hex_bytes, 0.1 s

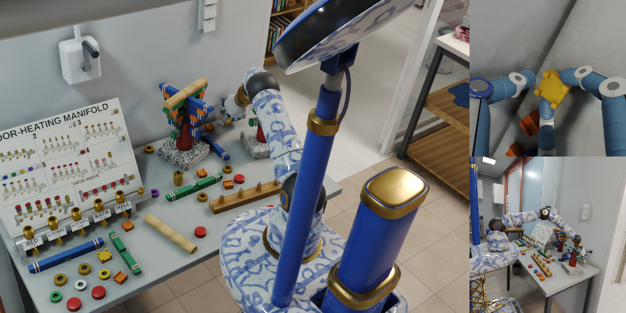R 71 1196 1646, -31 84 44, 45 54 -71, 33, tips 0 -23 145, 22 11 146, -23 11 146. Base. Camera 1964, 6 64 76, 100 -9 0

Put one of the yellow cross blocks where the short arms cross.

7FF7D87C1800800800DEF800800800800800800800800800800800800
